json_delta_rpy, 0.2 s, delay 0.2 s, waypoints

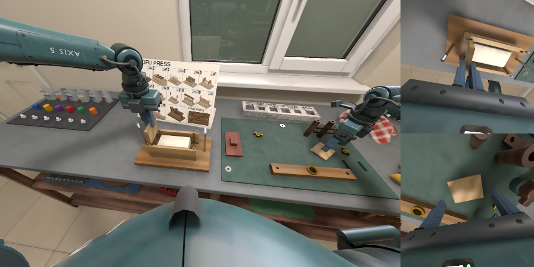R 411 -566 71, 0 0 -100, 46 -89 0, 97. L 481 145 166, 0 -1 -100, -19 -98 1, 9. Base. Camera 109 -6 485, 69 -6 -72, -8 -100 0

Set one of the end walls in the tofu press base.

{"right": {"position": {"x": -0.6, "y": 0.4, "z": -0.2}, "rotation": {"roll": 0.0, "pitch": -0.1, "yaw": -0.1}}, "left": {"position": {"x": 1.8, "y": -2.2, "z": -2.0}, "rotation": {"roll": 0.7, "pitch": 2.4, "yaw": 0.0}, "grip": 0.00}, "base": {"forward": 0.3, "left": 0.4, "turn_left": 0.0}}
